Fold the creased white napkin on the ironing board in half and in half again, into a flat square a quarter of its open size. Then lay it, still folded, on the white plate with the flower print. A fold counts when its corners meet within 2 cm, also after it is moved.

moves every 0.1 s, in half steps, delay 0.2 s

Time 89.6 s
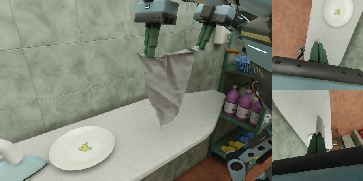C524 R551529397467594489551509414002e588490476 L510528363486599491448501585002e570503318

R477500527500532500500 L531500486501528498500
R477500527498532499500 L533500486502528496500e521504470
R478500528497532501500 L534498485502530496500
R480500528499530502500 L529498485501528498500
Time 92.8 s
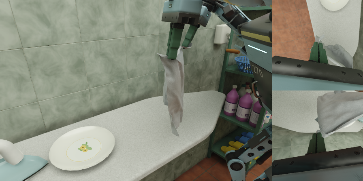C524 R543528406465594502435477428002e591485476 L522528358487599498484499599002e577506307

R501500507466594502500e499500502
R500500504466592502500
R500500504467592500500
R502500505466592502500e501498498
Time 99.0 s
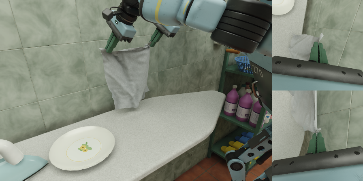C524 R515532442451582530440443557002e588489487 L473532413448581527452446569002e556509347

hold
hold
hold
hold
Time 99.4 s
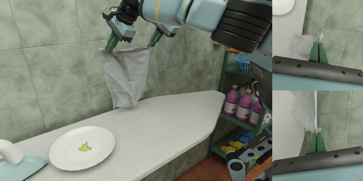C524 R515532442451582530440444557002e588489487 L473532413448581527452446569002e556509347

hold
hold
hold
hold
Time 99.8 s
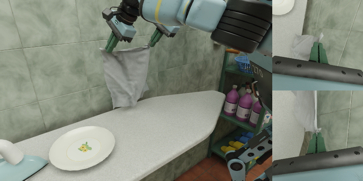C524 R515532442451582530440444557002e588489487 L473532413448581527452446569002e556509347

hold
hold
hold
hold
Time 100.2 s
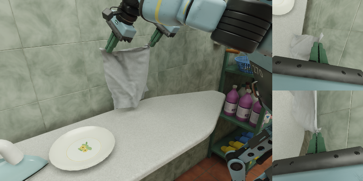C524 R515532442451582530440444557002e588489487 L473532413448581527452446569002e556509347

hold
hold
hold
hold
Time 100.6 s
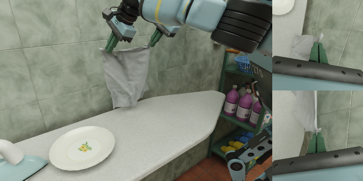C524 R515532442451582530440444557002e588489487 L473532413448581527452446569002e556509347

hold
hold
hold
hold
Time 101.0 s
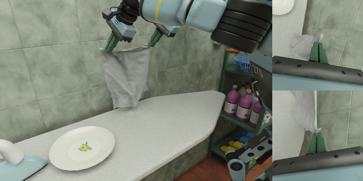C524 R515532442451582530440444557002e588489487 L473532413448581527452446569002e556509347

R506522492499500497500 L504522491498500499500
R512544484495500496500 L509544484495500497500
R512556479495500496500 L512554479493500497500
R515554478494500495500 L515552478494500495500
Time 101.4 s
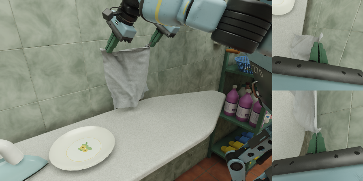C524 R516535441452583529439445557002e587491487 L474535412448581526452447570002e556511345

R524556467492500494500 L522556466491500491500
R533558453488500492500 L533558453488502488500e509510458
R539560445486500491500 L537560444486502487500
R539558445486500491500 L537558444486500487500
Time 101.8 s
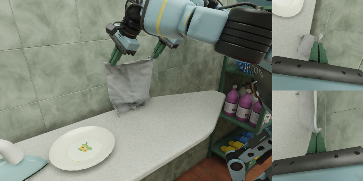C524 R520547435455586524438450560002e584495486 L478547406452585521450454573002e557514337

R539560445486498491500 L536562446486500487500
R536560446487498490500 L536560446486502487500
R537560444485500489500 L536558446485502484500
R539560445485500489500 L536558446486500483500
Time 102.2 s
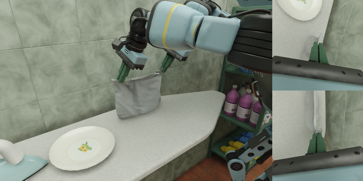C524 R528560423460591515435460564002e581501483 L486560394461591513447466577002e559518328

R540560446485500489500 L536560446486500483500e511510472
R538560447483500490500e490530484 L535560443484502482500
R538560447483500490500 L535560443484502482500
R538558447485500489500 L536558446486500483500
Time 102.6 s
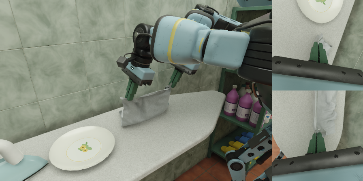C524 R536573411468595506432473568002e579508479 L494573382472596503444481581002e561521322

R538558447485500489500 L534558445490500484500
R538556447484500488500 L534558445495500487500
R537554449483498490500 L534556445497500488500
R536552451484498491500 L532552449497500488500
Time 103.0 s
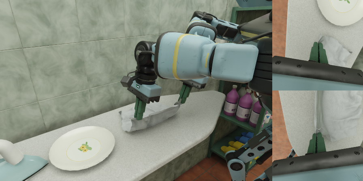C524 R544586400475597495431486571002e577516475 L502585370484599495443495582002e564526316

R532544460488500492500 L526544457498500490500
R523536469494500495500e496540485 L522536466501500494500
R519530473497500497500e497544488 L517530473502500496500
R519528478497500497500e497548492 L515528476502500496500
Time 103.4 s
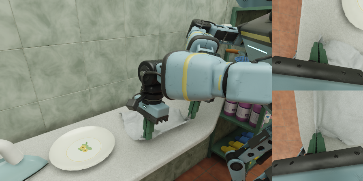C524 R552596390481597485430497571002e575525471 L508596360492600494443500582002e568530309

R511516485 L508518484
L503506493
hold
hold
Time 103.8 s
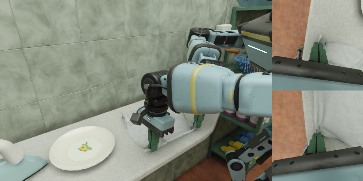C524 R555601386483597484430500571002e575531469 L511601356494600496443501582002e570532307

hold
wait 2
R502504501498500499510 L497504501500500500510
R502508501498500499518 L498508499500500500518
R504506502 L499506497
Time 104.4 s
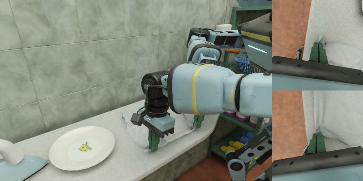C524 R554601386483597484430500571002e575531470 L511600356494600496443500582002e570532307

R506498501500500500507 L500498496500502500508
R513474501 L500474491
R515450505502500501527 L498450495500500500528e507476494
R512430527506500505500 L493430521497500505500e495462511
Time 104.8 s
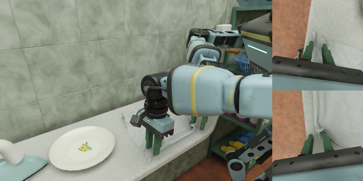C524 R556601386483597483430500571026e575530470 L511601355494600496443500582026e571532306

R507422552511500509540 L485420551494500508540
R504420568512500512500 L483418569493500510528
R504422572514500513523 L484422574492500512522
R505426575515500511500 L484426574492500512500
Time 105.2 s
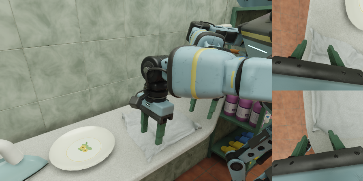C524 R558586394478597488430493571075e576518477 L509585362490599493443500582075e567524311

R505432575515500511500 L483430576493500510500
R503448565511500509500 L484448568494500508500
R502466547508500506500 L487468551495500506500e485474548
R502484525505500503500 L493486525
